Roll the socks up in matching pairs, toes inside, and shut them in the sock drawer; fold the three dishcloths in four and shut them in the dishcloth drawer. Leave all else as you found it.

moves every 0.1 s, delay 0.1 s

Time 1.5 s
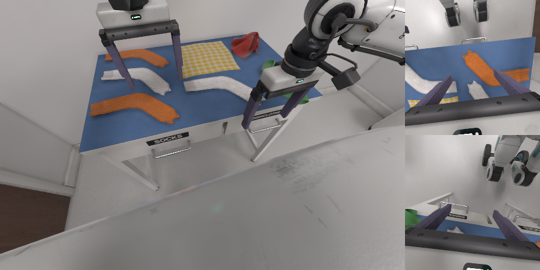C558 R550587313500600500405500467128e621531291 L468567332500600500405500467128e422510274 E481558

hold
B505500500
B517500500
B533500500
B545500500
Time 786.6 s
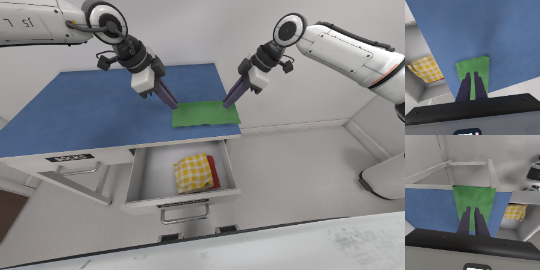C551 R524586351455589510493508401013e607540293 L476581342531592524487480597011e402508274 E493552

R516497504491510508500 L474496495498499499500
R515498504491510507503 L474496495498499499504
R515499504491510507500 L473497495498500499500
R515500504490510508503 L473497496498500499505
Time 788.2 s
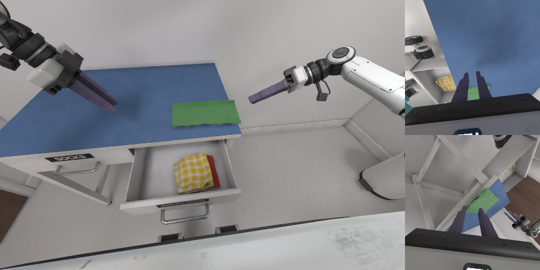C551 R549587357418557506451436440036e620549280 L428576333539591513481494598022e379517254 E493552

R504503501491510508500 L480499497498499499500
R503504499491510508500 L482499497498499499500
R502505499491510508500 L484499497498500499503
R503506498491510508500 L486500498499500499500
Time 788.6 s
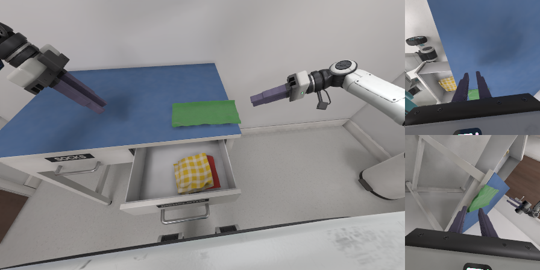C551 R551589357413548512452423458036e622551276 L420576331541591510480498598025e377517251 E493552

R503506497491510508500 L489500498499499499500
R503506497491510508500 L491499498
R503506497491509508500 L495499499499500500500
R502507497491509507500
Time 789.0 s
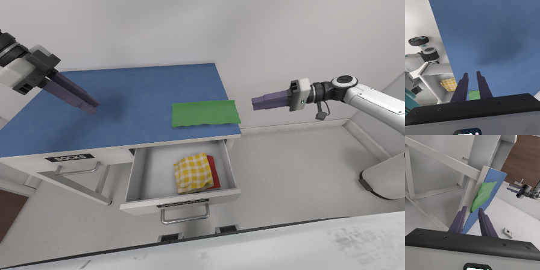C551 R552592356410539519457413477036e625554271 L415575331542590509479500598025e376518250 E493552

R501506497492508506500e504510488
R502505497494507506500e503512489
R502505498495505505500e502508491
R501503499496504504500e502504494
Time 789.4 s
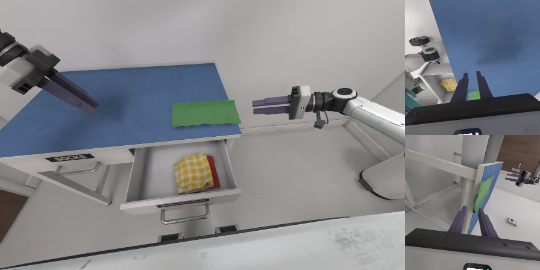C551 R553594355409533526464407492036e628557265 L415575331542591508480500598025e377518251 E493552

hold
R500501499
R500500499500500500500 L500500500
R500500500
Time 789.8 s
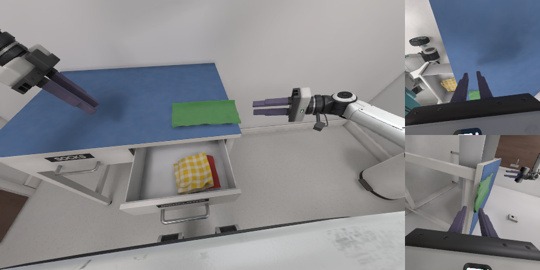C551 R553595354409531527466406495036e628558264 L415575331542591508480500598025e377518251 E493552

hold
R496501500
R490502500e497506501
R487502501e496509501
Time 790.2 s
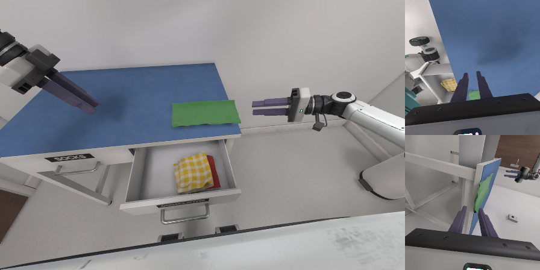C551 R552595354409531527466406495036e628558264 L415575331542591508480500598025e377518251 E493552

R486502501
R485502501
R485502501
R486502501
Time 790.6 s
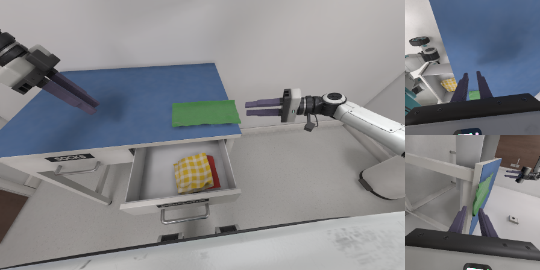C551 R545596355409531527466406495036e626561265 L415575331542591508480500598025e377518251 E493552

R485502500
R484502500
R484502501
R485501501
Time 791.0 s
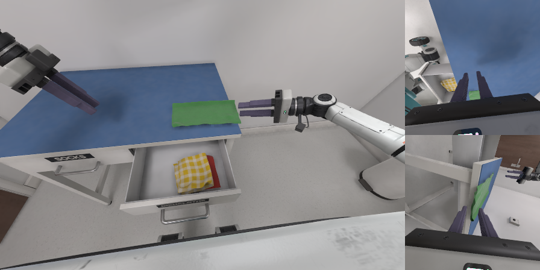C551 R539597355409531527466406495036e625563266 L415575331542591508480500598025e377518251 E493552

R487501500
R491501500
R494500500
hold
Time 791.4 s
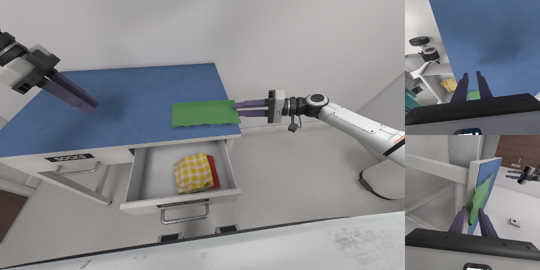C551 R533597355409531527466406495036e623564268 L415575331542591508480500598025e377518251 E493552

R500499500500500500497
R501497500
R502496500500500500496
R502497500
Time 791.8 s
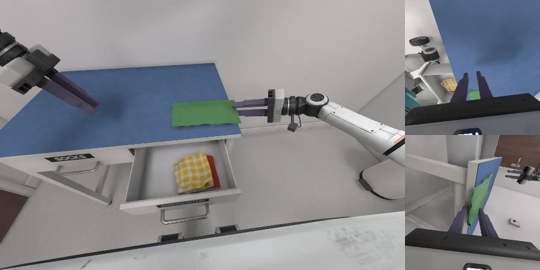C551 R533596355409531527466406495032e623564268 L415575331542591508480500598025e377518251 E493552

R501497501500500500496
hold
R500499500500500500497
R500499500
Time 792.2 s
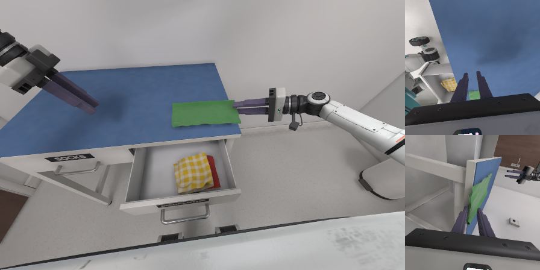C551 R533595355409531527466406495025e623563268 L415575331542591508480500598025e377518251 E493552

R500499500500500500495
R500499500
hold
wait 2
R501501500500500500494
